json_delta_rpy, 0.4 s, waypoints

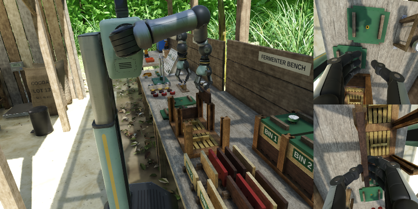R 474 115 243, -7 -6 -100, -99 -9 8, 8, tips 0 -14 144, 23 11 146, 0 11 146, -23 12 146. L 405 432 219, 0 1 -100, 99 10 0, 24, tips 0 22 145, 23 -20 147, 0 -20 147, -23 -20 147. Base. Camera 153 -1165 690, 2 93 -38, 99 -6 -8

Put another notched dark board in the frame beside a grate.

{"right": {"position": {"x": -0.5, "y": -2.7, "z": -73.9}, "rotation": {"roll": 2.0, "pitch": 0.3, "yaw": -0.1}, "grip": 0.00, "thumb": {"thumb_x": 0.0, "thumb_y": 27.1, "thumb_z": -15.0}, "index": {"index_x": 0.0, "index_y": -16.8, "index_z": -7.8}, "middle": {"middle_x": 0.0, "middle_y": -15.6, "middle_z": -6.6}, "ring": {"ring_x": 0.0, "ring_y": -15.6, "ring_z": -6.7}}, "left": {"position": {"x": -0.4, "y": 0.7, "z": -0.2}, "thumb": {"thumb_x": 0.0, "thumb_y": -0.1, "thumb_z": 0.1}, "index": {"index_x": 0.0, "index_y": -0.8, "index_z": 0.0}, "middle": {"middle_x": 0.0, "middle_y": -0.8, "middle_z": 0.0}, "ring": {"ring_x": 0.0, "ring_y": -0.8, "ring_z": 0.0}}, "base": {"forward": 0.1, "left": 0.0, "turn_left": 0.0}}
